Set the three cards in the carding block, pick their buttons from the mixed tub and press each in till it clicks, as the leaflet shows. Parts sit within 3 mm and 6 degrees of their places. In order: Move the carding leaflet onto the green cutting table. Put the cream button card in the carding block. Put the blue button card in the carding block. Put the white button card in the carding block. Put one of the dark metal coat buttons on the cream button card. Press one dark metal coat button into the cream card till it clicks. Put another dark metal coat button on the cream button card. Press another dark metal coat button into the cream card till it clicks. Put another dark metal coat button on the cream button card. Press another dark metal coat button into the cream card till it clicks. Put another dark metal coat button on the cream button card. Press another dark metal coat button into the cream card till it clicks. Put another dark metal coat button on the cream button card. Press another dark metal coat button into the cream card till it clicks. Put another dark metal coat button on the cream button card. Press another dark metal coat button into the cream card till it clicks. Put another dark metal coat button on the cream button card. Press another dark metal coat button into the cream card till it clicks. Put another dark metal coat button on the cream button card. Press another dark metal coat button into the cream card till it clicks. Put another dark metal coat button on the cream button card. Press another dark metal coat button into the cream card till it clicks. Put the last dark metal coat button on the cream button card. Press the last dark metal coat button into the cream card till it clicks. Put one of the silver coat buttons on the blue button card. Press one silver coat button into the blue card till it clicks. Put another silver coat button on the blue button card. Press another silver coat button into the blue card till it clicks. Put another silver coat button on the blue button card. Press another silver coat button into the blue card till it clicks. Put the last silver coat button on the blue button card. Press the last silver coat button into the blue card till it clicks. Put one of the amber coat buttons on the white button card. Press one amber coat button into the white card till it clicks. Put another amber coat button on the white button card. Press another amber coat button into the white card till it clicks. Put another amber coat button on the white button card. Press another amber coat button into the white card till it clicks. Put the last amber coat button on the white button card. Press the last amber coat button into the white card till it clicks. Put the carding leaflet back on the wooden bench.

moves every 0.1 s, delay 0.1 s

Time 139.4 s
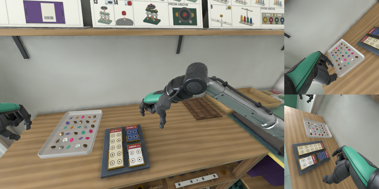C533 R512575326500600500426500567049t515503625i515591625m506543574r490540566l478539560e603561284 L406575310500600499500499400013t515473624i515434625m506456575r490460566l478461560e381569217 E494526

B501550468
B501546471
B501540475
B501534478
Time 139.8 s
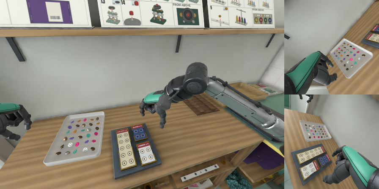C533 R512575326500600500426500567049t515503625i515591625m506543574r490540566l478539560e603561284 L406575310500600499500499400013t515473624i515434625m506456575r490460566l478461560e381569217 E494526

B501529482
B501523486
B500515490
B500508494
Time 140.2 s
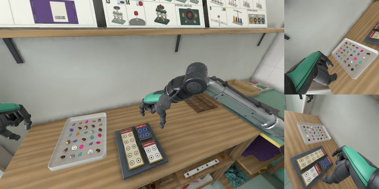C533 R512575326500600500425500567049t515503625i515591625m506543574r490540566l478539560e604561284 L406576310500600499500499400013t515473624i515434625m506456575r490460566l478461560e381569217 E494526

hold
hold
hold
hold
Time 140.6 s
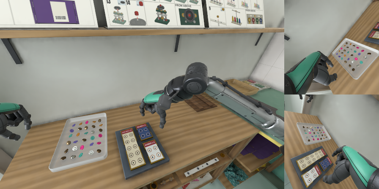C533 R512575326500600500426500567049t515503625i515591625m506543574r490540566l478539560e603561284 L406575310500600499500499400013t515473624i515434625m506456575r490460566l478461560e381569217 E494526

hold
R507500502500502500500 L504507504500495500500
R517501506500504500500 L509516511500489500500
R531503511500508500500 L517528519500482500500
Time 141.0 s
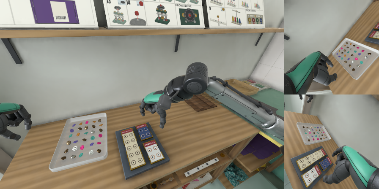C533 R513575327500600500426500567049t515503625i515591625m506543574r490540566l478539560e604561284 L406576311500600499503499400013t515473624i515434625m506456575r490460566l478461560e381568218 E494526

R542503515500511500500 L520537524500476500500e501501524
R551504518500514500500 L521543526500472500500e512521535
R555504519500515500500 L523544528501471500500e524536542
R557505520500515500500 L524544529501471500500
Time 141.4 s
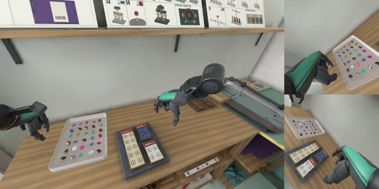C533 R528577332500600500437500577049t515503625i515591625m506543574r490540566l478539560e613558275 L413590320500600498533498406013t515473624i515434625m506456575r490460566l478461560e381569227 E494526

R557505520500515499500 L525544529501472500500
R553504518500515499500 L525544528500472500500
R548503516500513500500 L524542527500473500500
R536503513500510500500 L520533522500478501500
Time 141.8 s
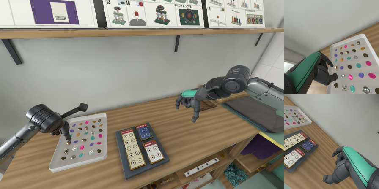C533 R551579340500600500455501589049t515503625i515591625m506543574r490540566l478539560e622552263 L423608331500600499567499425013t515473624i515434625m506456575r490460566l478461560e396584243 E494526

R524502509500506499500 L514523515500485501500
R511501503500503499500 L507512507500492501500
R503499500 L502505502501497500500
hold
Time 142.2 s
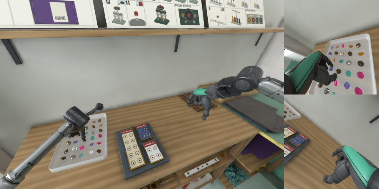C533 R562580344501600499464501593049t515503625i515591625m506543574r490540566l478539560e624549258 L429618338500600499582500443013t515473624i515434625m506456575r490460566l478461560e407590252 E494526

L500500499
hold
L502505501500499500500
R500500500 L503509501
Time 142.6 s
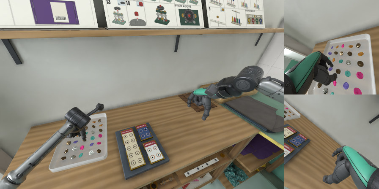C533 R562580344501600499464501593049t515503625i515591625m506543574r490540566l478539560e625549259 L429619338500600500582500443013t515473624i515434625m506456575r490460566l478461560e407590252 E494526

L502512500499499500500
L501512500
L501512500
L501509500
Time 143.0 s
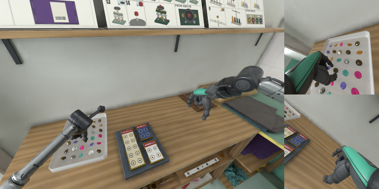C533 R562580344501600499464501593049t515503625i515591625m506543574r490540566l478539560e625549259 L430623338500600499583499444013t515473624i515434625m506456575r490460566l478461560e409591252 E494526

L500505500
hold
hold
Lt500497500i500502500
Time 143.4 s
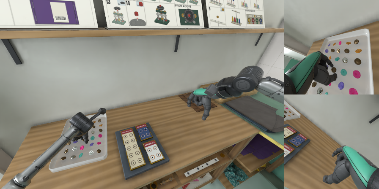C533 R562580344501600499464501593049t515503625i515591625m506543574r490540566l478539560e625549259 L430626339500600499583500444013t515473624i515434625m506456575r490460566l478461560e409592251 E494526

Lt500495500i500504500
Li500504500
Lt500499500i500502500m500500499r500500499
Lt500499500i500502500m500500498l501500499
Lt500498499r500500498
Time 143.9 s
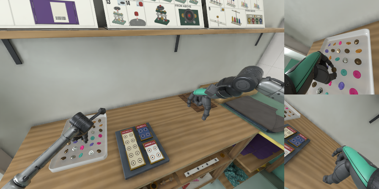C533 R562580344501600499464501593049t515503625i515591625m506543574r490540566l478539560e625549259 L430626339500600499583500444008t515469624i515436626m506456575r490460566l478461560e409592251 E494526

Ll500499499
Li500503499m500500499l500499499
hold
Lt500499500
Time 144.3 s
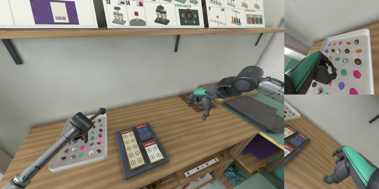C533 R562580344501600499464501593049t515503625i515591625m506543574r490540566l478539560e625549259 L430626339500600499583500444007t515469624i515437626m506456573r490460565l479461558e409592251 E494526

Lt500498500
L500499500
L500495500
L501489500
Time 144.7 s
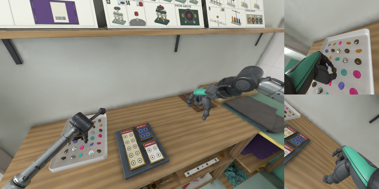C533 R562580344501600499464501593049t515503625i515591625m506543574r490540566l478539560e625549259 L430626338500600499583500444007t515469624i515437625m506456572r490460564l479460558e409592251 E494526

L504481500501502500500
L509477501500506500500
L521479501500516500500e495494506
L534484502500525500500e495494505
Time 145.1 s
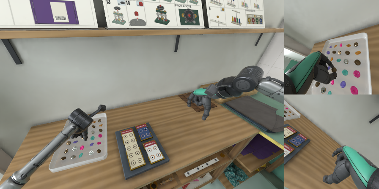C533 R562580344501600499464501593049t515503625i515591625m506543574r490540566l478539560e625549259 L432619339500600499581500441007t515469624i515437625m506456572r490460564l479460558e409591253 E494526

L543489502500532500500
L548491503500535499500
L551494502500537499500
L553496503500538499500
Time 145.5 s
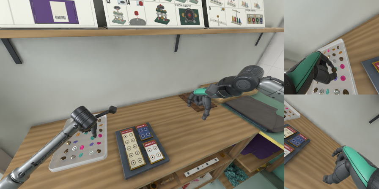C533 R562580344501600499464501593049t515503625i515591625m506543574r490540566l478539560e625549259 L448614339499600499551499414007t515469624i515437625m506456572r490460564l479460558e408589255 E494526

L555500503500538499500
L555504503500536499500
L550506502501532499500e510498512
L543508502501526499500
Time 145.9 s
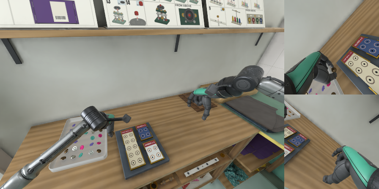C533 R562580344501600499464501593049t515503625i515591625m506543574r490540566l478539560e625549259 L470614340499600499501499400007t515469624i515437625m506456572r490460564l479460558e411588259 E494526

L528510501501516499500
L515512501500508499500
L505510501
L502506500
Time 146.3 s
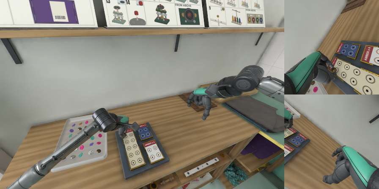C533 R562580344501600499464501593049t515503625i515591625m506543574r490540566l478539560e625549258 L482617341499600500475499403007t515469624i515437625m506456572r490460564l479460558e414588261 E494526

L500503500
hold
hold
hold
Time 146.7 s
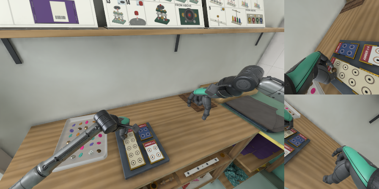C533 R562580344501600499464501593049t515503625i515591625m506543574r490540566l478539560e625549259 L483619341499600500475499403007t515469624i515437625m506456572r490460564l479460558e415589261 E494526

L501500499
L502500499
hold
hold
hold
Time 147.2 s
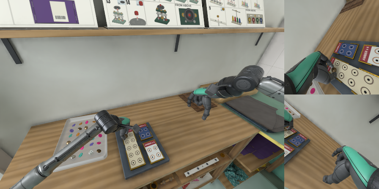C533 R562580344501600499464501593049t515503625i515591625m506543574r490540566l478539560e625549258 L483619341499600499475499403007t515469624i515437625m506456572r490460564l479460558e415589261 E494526

hold
hold
L500500501
hold
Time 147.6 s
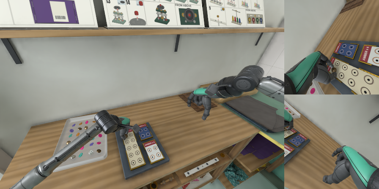C533 R562580344501600499464501593049t515503625i515591625m506543574r490540566l478539560e625549259 L483619341499600500475499403007t515469624i515437625m506456572r490460564l479460558e415589261 E494526

hold
hold
L501499499
hold
hold
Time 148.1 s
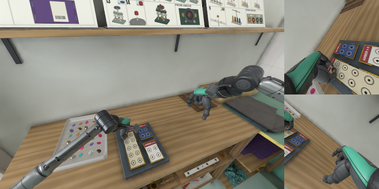C533 R562580344501600499464501593049t515503625i515591625m506543574r490540566l478539560e625549259 L483619341499600500475499403007t515469624i515438625m506456572r490460564l479460558e415589261 E494526

L500500500
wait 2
Lt500499500i500501500
Lt499500500i500501500
Lt500501500i500499500
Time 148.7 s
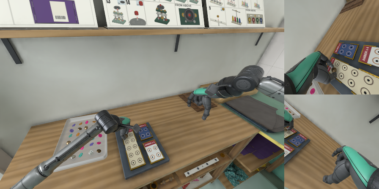C533 R562580344501600499464501593049t515503625i515591625m506543574r490540566l478539560e625549258 L484619341499600500475499403008t515469624i515437625m506456572r490460564l479460558e415589261 E494526

Lt500502500i500498500
Lt501503500i500497500
Li500496500
Lt500503500m500500501r500500501l500500501
